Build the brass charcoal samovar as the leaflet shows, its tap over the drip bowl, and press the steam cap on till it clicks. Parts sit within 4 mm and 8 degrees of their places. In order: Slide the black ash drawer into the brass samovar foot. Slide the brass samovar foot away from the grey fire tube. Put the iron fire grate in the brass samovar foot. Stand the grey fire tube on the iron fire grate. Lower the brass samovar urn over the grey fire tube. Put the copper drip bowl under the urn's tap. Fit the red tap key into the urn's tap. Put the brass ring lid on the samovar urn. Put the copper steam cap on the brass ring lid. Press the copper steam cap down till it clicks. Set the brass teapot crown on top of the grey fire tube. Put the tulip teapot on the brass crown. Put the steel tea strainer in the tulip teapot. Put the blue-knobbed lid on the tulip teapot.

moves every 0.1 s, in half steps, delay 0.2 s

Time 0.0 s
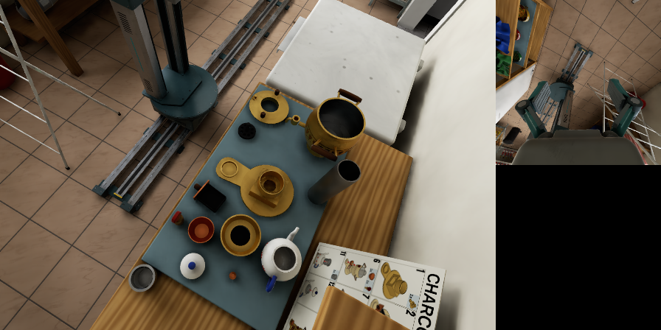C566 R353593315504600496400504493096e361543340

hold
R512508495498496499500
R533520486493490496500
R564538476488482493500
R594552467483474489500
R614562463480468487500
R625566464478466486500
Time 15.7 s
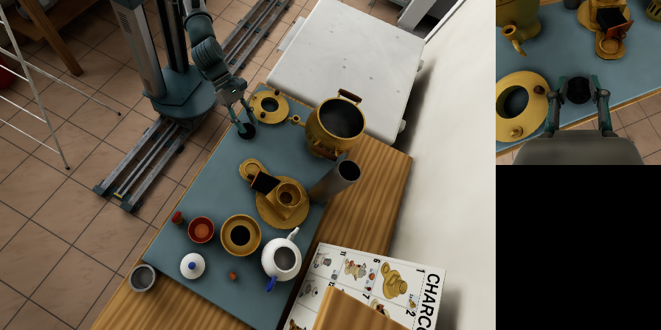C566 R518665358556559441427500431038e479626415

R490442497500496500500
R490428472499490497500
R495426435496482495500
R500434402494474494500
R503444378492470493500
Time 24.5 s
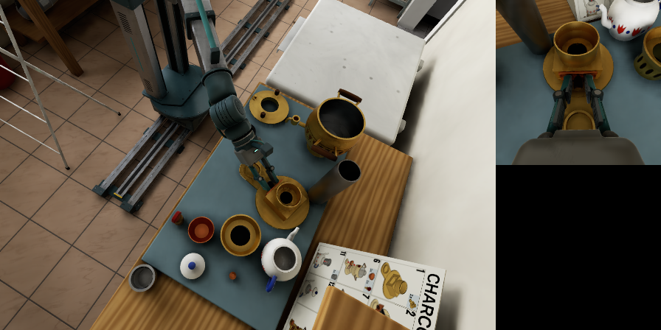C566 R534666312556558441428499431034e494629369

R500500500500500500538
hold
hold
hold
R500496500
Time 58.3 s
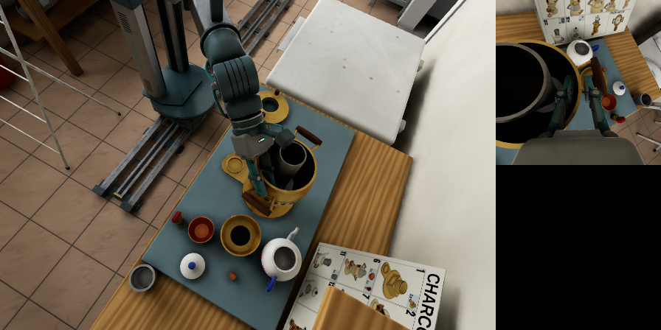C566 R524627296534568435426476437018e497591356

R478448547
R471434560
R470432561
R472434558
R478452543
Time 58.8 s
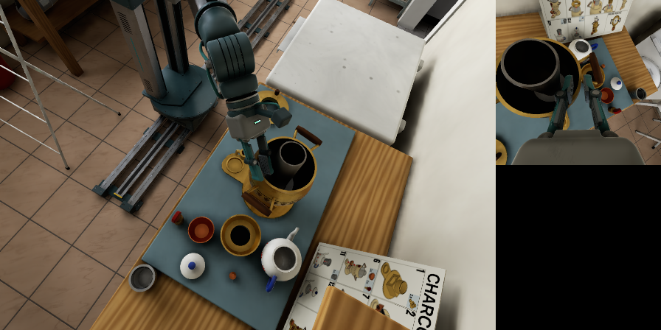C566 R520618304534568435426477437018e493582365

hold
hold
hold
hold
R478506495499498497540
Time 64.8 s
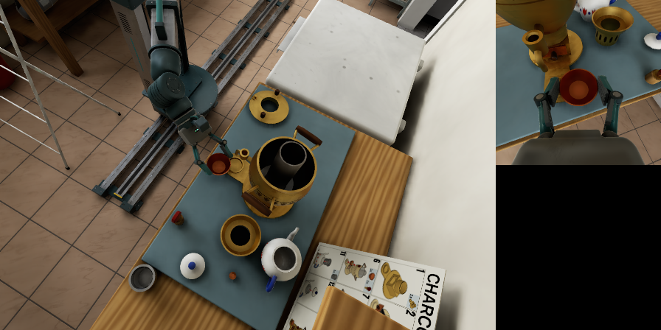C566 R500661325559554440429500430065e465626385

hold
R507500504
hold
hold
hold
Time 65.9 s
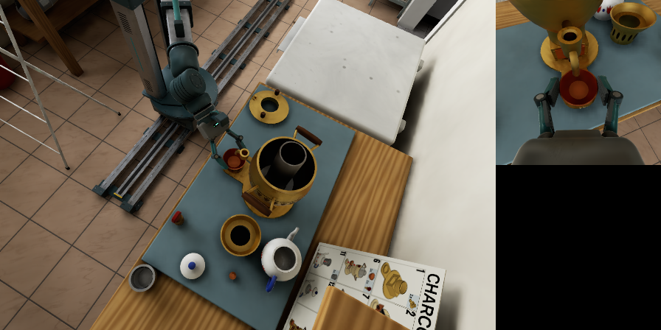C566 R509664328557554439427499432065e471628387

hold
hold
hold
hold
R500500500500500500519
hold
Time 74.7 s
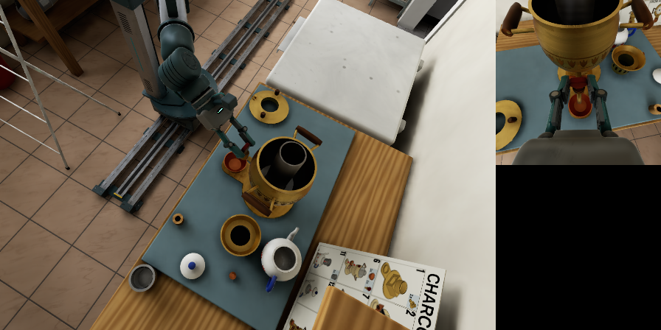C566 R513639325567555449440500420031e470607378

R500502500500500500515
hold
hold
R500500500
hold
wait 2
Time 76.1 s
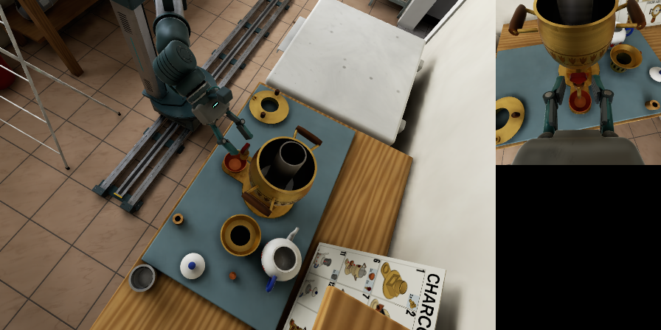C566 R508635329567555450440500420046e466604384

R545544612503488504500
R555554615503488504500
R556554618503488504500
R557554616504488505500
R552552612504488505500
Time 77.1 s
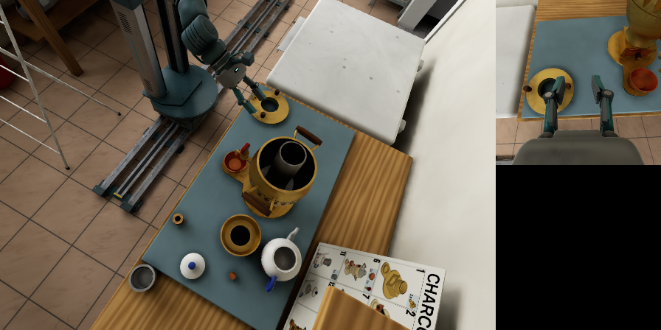C566 R524650370571559461452500412046e477614417

hold
hold
hold
R509522496502498501488
R517542491
R522558489
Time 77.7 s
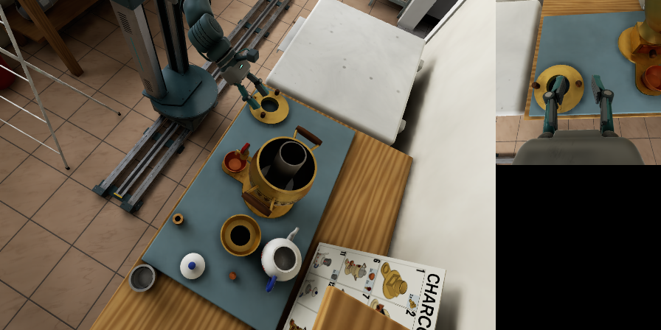C566 R526652374571560462453500412046e477616419

R520560488
R517554491
R513546493
R507532495
hold
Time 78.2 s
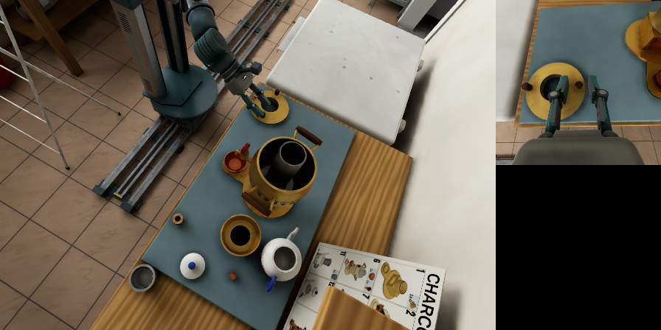C566 R529662372571560463453501412034e481624416

hold
hold
hold
R500500500499500502466
hold
hold
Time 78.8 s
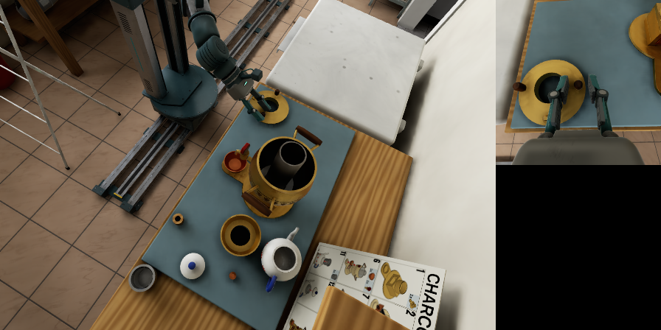C566 R530665371571560463453500412034e481626415

R500500500500500500500
hold
hold
hold
hold
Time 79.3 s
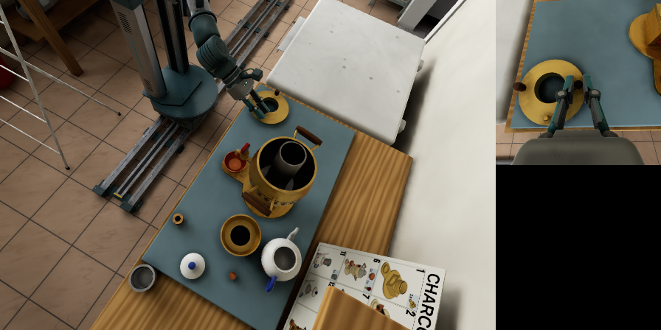C566 R530665371570560463453500412015e481626415

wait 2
R501474498
R499448493
R499416477500502500500
R497394457
R496382441501504498500
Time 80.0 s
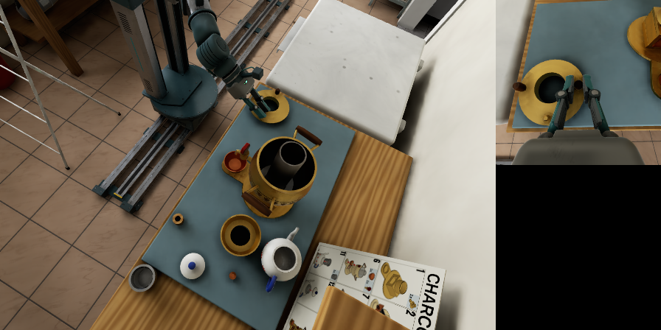C566 R530661371570561463453500412015e482621415

R495376431501506498500
R496374429501506498500
R495372426500506500500
R497372427500506500500
R496372425498506499500
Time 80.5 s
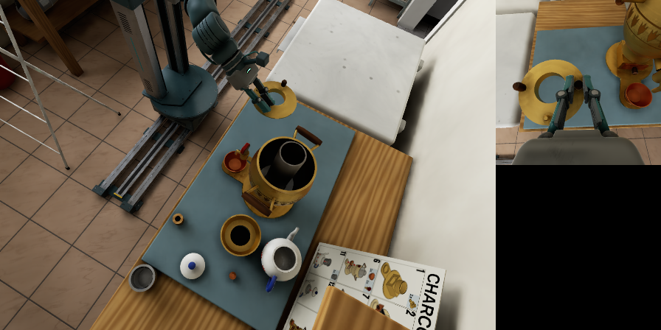C566 R529638359569561461451500413015e482601403

R496372425499506497500
R495374422499506497500
R495380415501506498500
R495390406500506500500
R496406392500506500500
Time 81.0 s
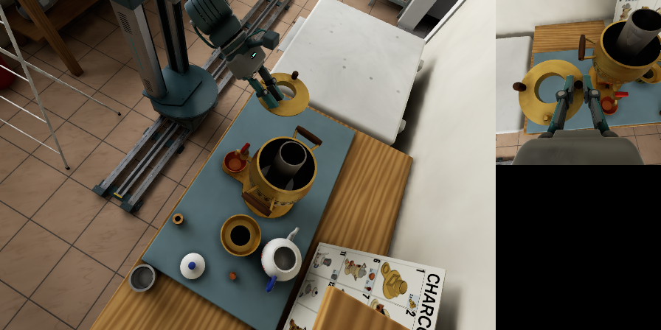C566 R529612344568561458447500415015e483580389

R494424380498506499500
R493448368498508499500
R493468361
R493484364500506500500
R493494373500506500500
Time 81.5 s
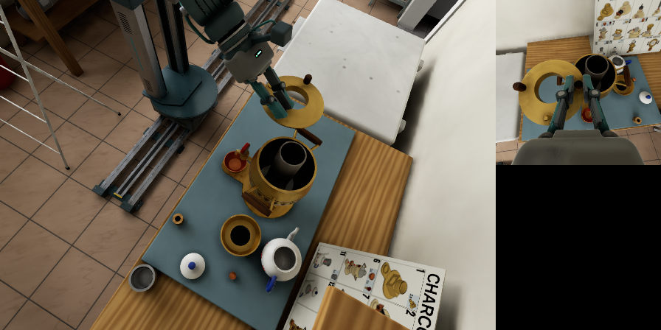C566 R527596321566561455444500417015e484567368

R492498395
R494500421
R497500452501502498500
R499500477
hold
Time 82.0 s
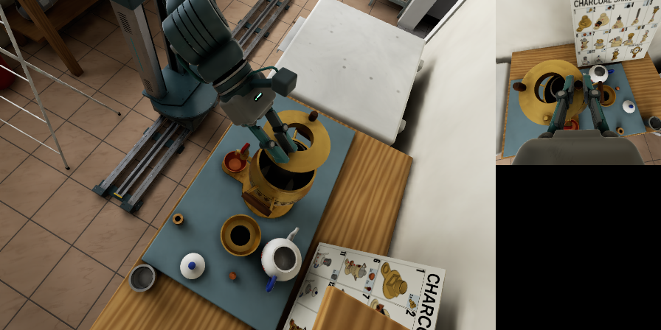C566 R526595299564561453441500419015e484566349

hold
hold
R501510503500502500500
R501522503
R501530503499502502500
R500530500
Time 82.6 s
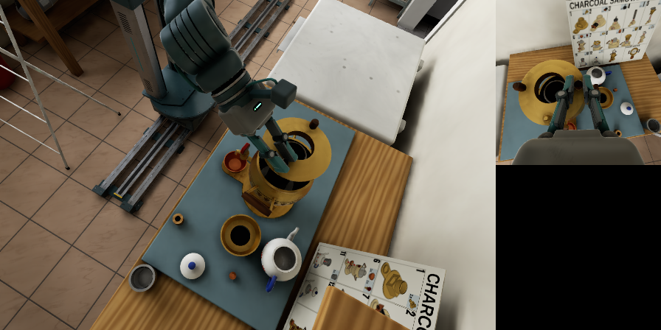C566 R526596297564561453441500419015e484567348

R500532500
R500536500
R500544500
R500550500
R499550502
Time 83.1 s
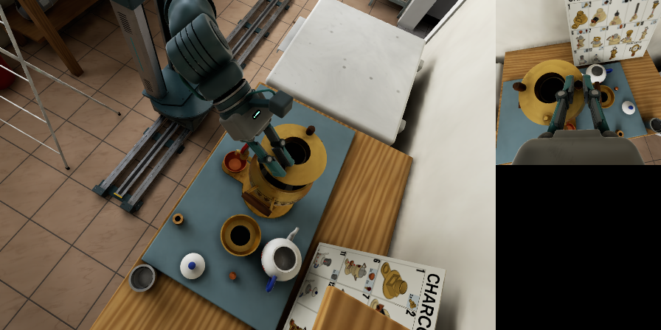C566 R527603297563561452440499420015e485573348

R499548502
R499540502
R500530500
R500516500
hold
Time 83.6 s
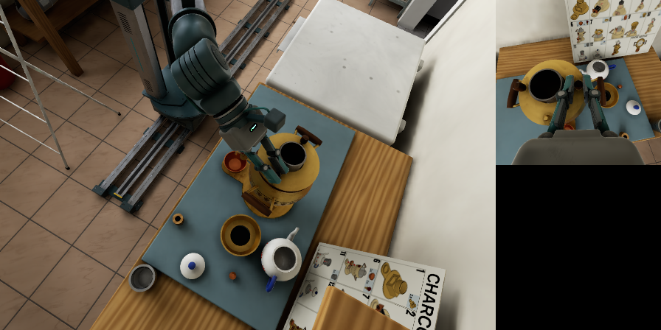C566 R526612297563561452440499420015e485581349

hold
hold
R500502500500500500510
R500502500500500500504
hold
hold
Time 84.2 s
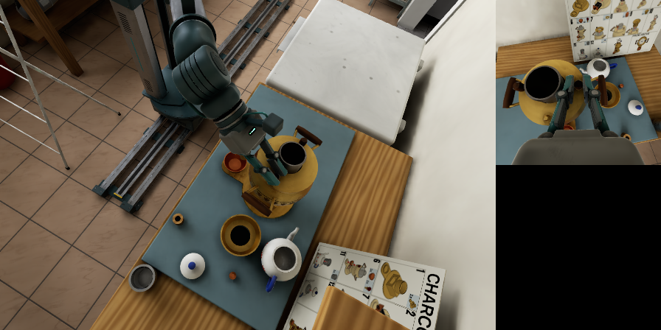C566 R526614297564561452440500420015e484582349

hold
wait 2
R484484512
R468470521
R446468516500498500500
R437480495501496503500
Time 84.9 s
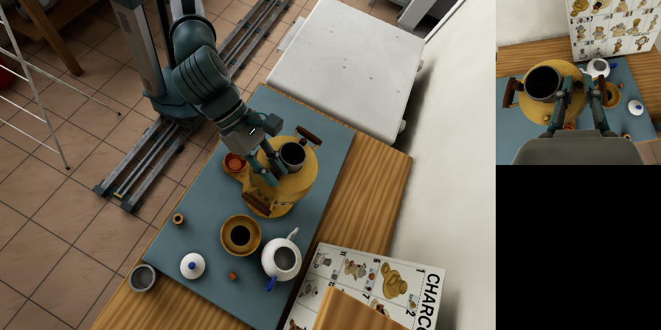C566 R526613298563561452440499420019e483581350

R436510455501494503500
R441540417501492503500
R446560395502492501500
R447570381503492502500
R449574382503492502500
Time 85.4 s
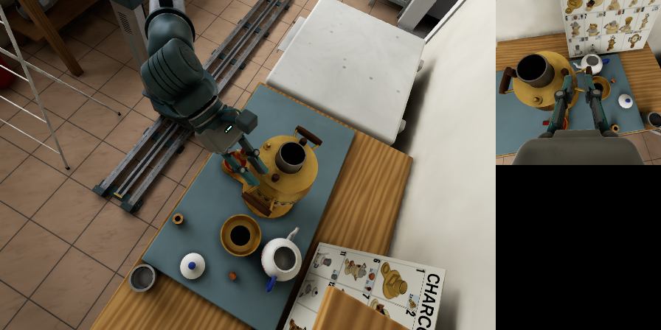C566 R514613292564562454443499418019e472582340

R449574382503492504500
R451580386501490503500
R456588391501490503500
R473606412503490504500
R492620432503490504500
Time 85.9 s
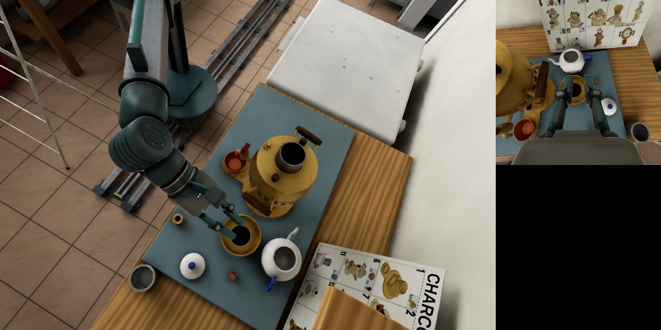C566 R504628269566563459448499415019e463595314

R504628447503490504500
R509622455501490503500
R509602464
R508576473502494501500
R506546485
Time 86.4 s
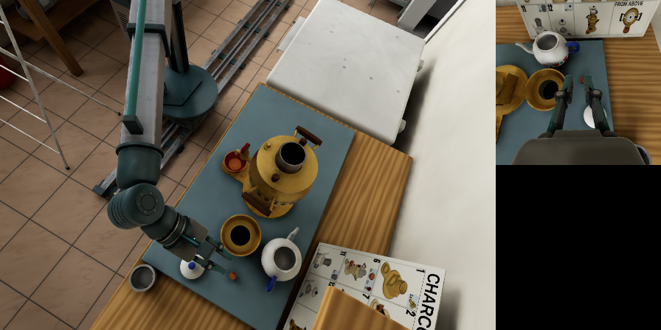C566 R503651256567565465454500411019e462615300

hold
hold
hold
hold
R510518494500502500511
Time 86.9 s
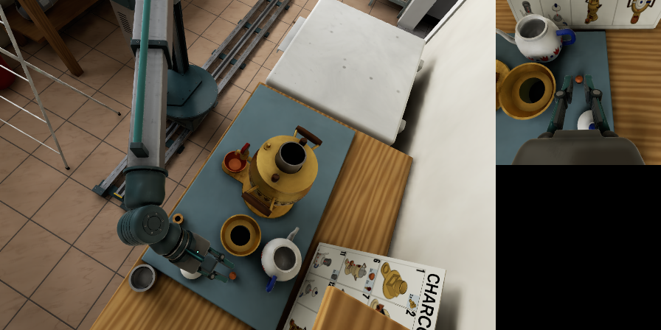C566 R504659253568566467456500410019e463620297

R520536488
R526550487
R524550486
R520544488
R517538491
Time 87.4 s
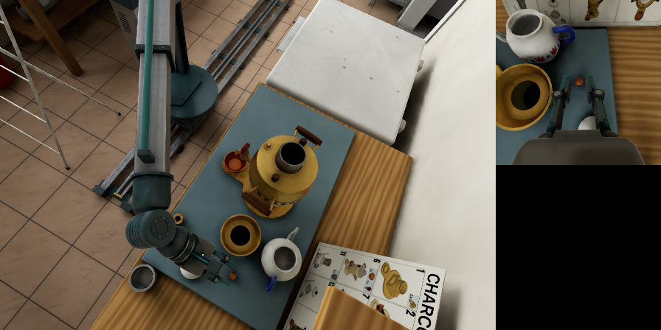C566 R507665251568566467455500410030e466625295

R512528495
hold
hold
hold
R500500500500500500476
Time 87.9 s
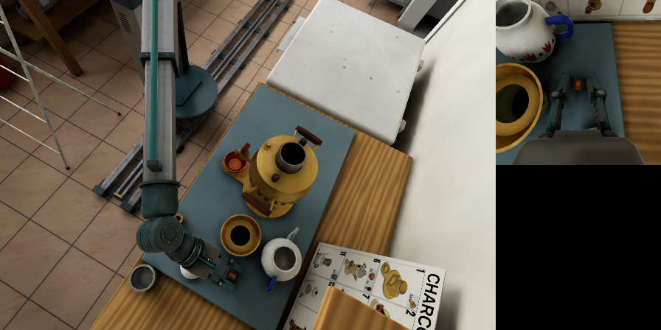C566 R509670250568566467455500410030e468630294

hold
hold
hold
hold
hold
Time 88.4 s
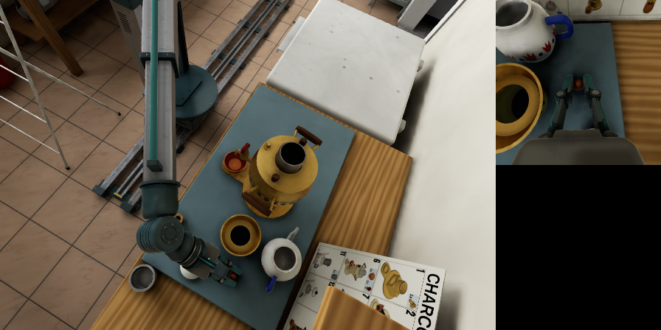C566 R509670250568566467455500410017e468630294

hold
hold
R500472500
R500442504
R497406519499502502500
R493382533499504502500
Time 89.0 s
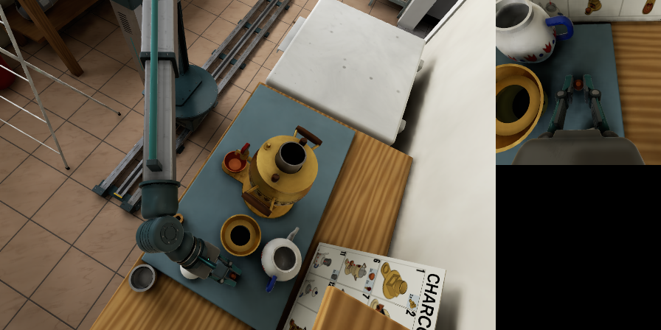C566 R509667250568566466455500411017e468627294

R492368544500506500500
R491358550500506500500
R490358554500508500500
R491360561500508500500
R493368574501508498500
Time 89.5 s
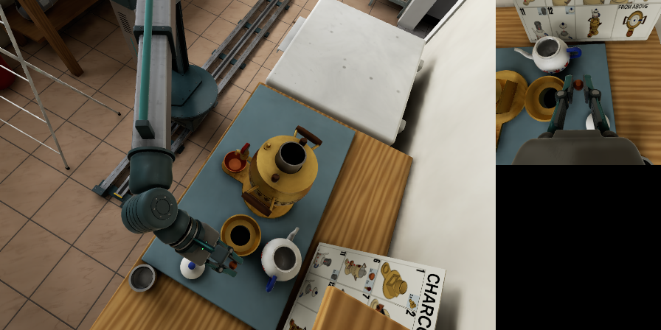C566 R507642258566566464452500412017e467604304

R497378588500508500500
R500398607500508500500
R507418623500508500500
R512438635500508500500
R520454641
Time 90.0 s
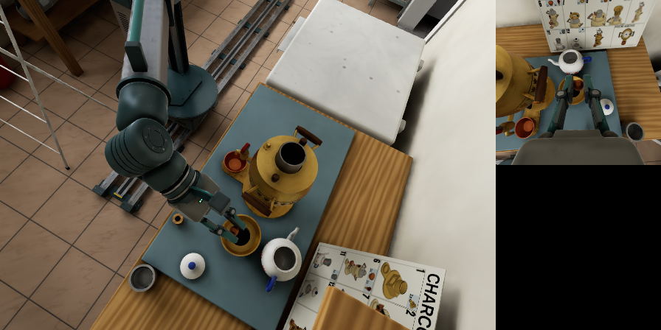C566 R507619276564566460447500415017e468584324

R535464643500506500500
R550470640500508500500
R567474626500508500500
R573480612500508500500
R569486586
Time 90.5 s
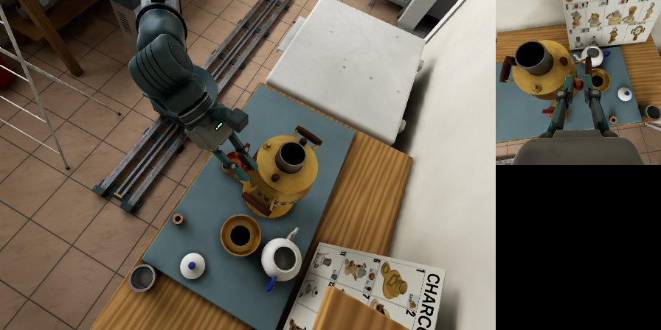C566 R514611304561566457443500418017e475577353

R554490564501504498500
R534492537
R517496519
hold
hold
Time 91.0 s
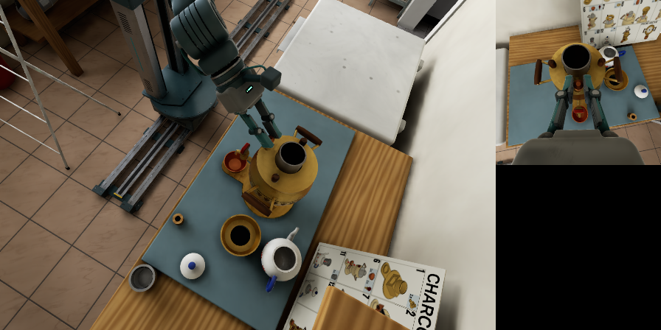C566 R524608316560566455440500420017e483576366

hold
R500510500
R498520499
R498524499
R498524499
R500520500
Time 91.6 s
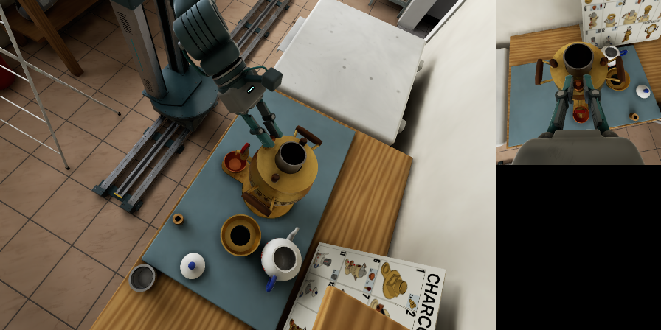C566 R524611316561566455440500420017e483578366

R500518500
hold
R500508500
hold
hold
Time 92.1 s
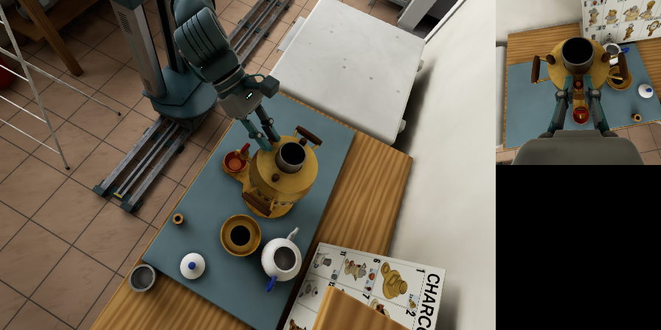C566 R524614316561566455440500420017e483580366

hold
R500500500500500500513
hold
hold
hold
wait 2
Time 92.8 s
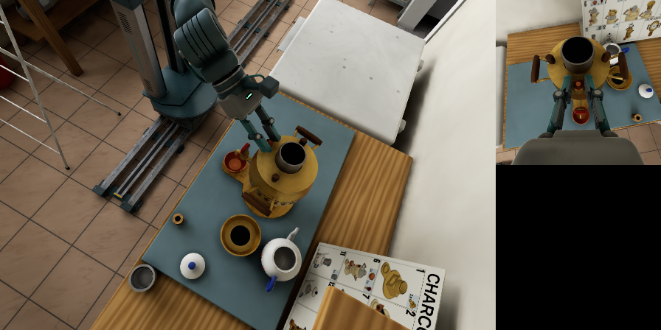C566 R524614316561566455440500420030e483580366

R500488500497500498500
R500464500495500493500
R500454500493500492500
R498464499495500493500
hold
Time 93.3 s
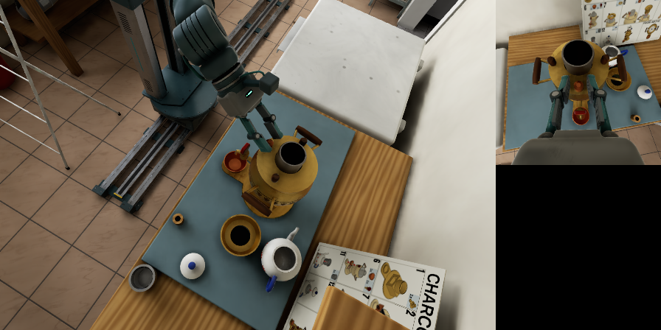C566 R524610317562563454440500420030e482578367

hold
R500498500
hold
R500500500500500500470
R500500500
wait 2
